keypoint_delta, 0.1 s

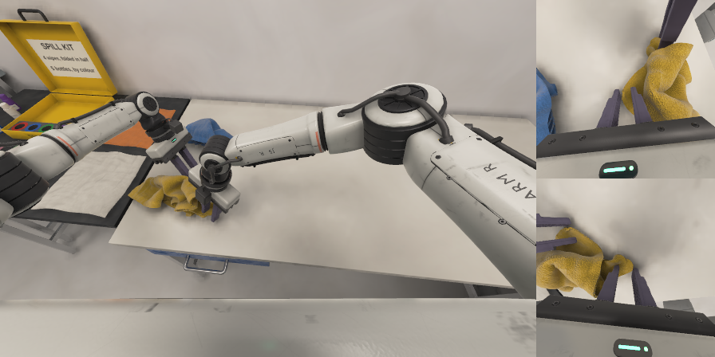R -174 532 253, -29 96 -3, 77 21 -60, 28. L -242 533 382, 32 92 -22, -31 -12 -94, 24. Base. Head 0 54. Camera 1351, 0 81 58, 100 0 0

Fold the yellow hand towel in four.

R500501502506502494490498506 L499503499503499506497497487 E501500
